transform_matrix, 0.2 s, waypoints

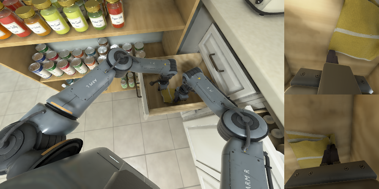R 537 -79 477, -22 -2 -98, -73 -66 18, 3. L 564 73 465, -5 -2 -100, -79 -62 5, 0. Base. Head 31 69. Camera 208 29 1184, 31 19 -93, 52 -85 0
right matrix: 0.648 -0.729 -0.220 0.537 -0.750 -0.661 -0.019 -0.079 -0.132 0.178 -0.975 0.477; gripper: 0.003
left matrix: 0.615 -0.786 -0.055 0.564 -0.788 -0.616 -0.017 0.073 -0.021 0.053 -0.998 0.465; gripper: 0.000
base: 0.000 0.000 0.000
head: 0.548 1.201

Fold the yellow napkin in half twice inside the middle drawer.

right matrix: 0.649 -0.729 -0.220 0.536 -0.750 -0.661 -0.024 -0.079 -0.128 0.181 -0.975 0.477; gripper: 0.021
left matrix: 0.615 -0.786 -0.060 0.563 -0.788 -0.615 -0.016 0.074 -0.025 0.057 -0.998 0.463
